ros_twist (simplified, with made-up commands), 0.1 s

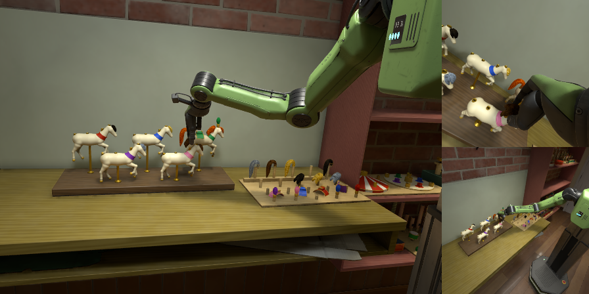R 485 -543 172, 1 -11 -99, 25 -96 11, 13, tips 15 27 124, 16 64 125, 7 45 63, -11 43 55. Base. Camera 381 483 412, 0 -97 -25, -100 -2 7

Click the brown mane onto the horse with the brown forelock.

twist: {linear: {x: 0.002, y: 0.006, z: -0.032}, angular: {x: 0.08, y: -0.03, z: 0.06}}
gripper: {position: 0.000}
thumb: {thumb_x: 0.000, thumb_y: 0.000, thumb_z: 0.000}
index: {index_x: 0.000, index_y: 0.000, index_z: 0.000}
middle: {middle_x: 0.000, middle_y: 0.000, middle_z: 0.000}
ring: {ring_x: 0.000, ring_y: 0.000, ring_z: 0.000}
cmd_vel: {linear: {x: 0.000, y: 0.000}, angular: {z: 0.00}}
